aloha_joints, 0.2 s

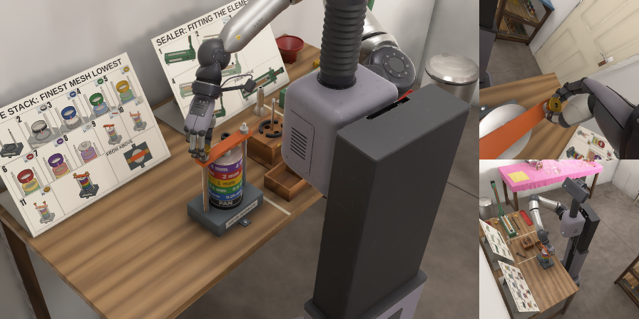R joints 120 15 64 117 141 35 128, 282 133 234, 1 -1 -100, -52 86 -2, 23, tips 13 21 104, 20 57 105, 5 57 105, -8 37 47. Torso joints 818. Base. Camera -546 670 1054, 60 -46 -65, -61 -80 1
[2.090, 0.255, 1.117, 2.044, 2.460, 0.606, 2.241, 0.28, 0.013, 0.021, 0.104, 0.020, 0.057, 0.105, 0.005, 0.057, 0.105, -0.008, 0.037, 0.047, 0.818, 0.000, 0.000, 0.000]

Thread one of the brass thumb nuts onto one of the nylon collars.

[2.513, 0.072, 0.866, 2.275, 2.562, 0.035, 2.821, 0.10, 0.014, 0.028, 0.103, 0.020, 0.053, 0.104, 0.005, 0.054, 0.104, -0.008, 0.037, 0.047, 0.818, 0.000, 0.000, 0.000]
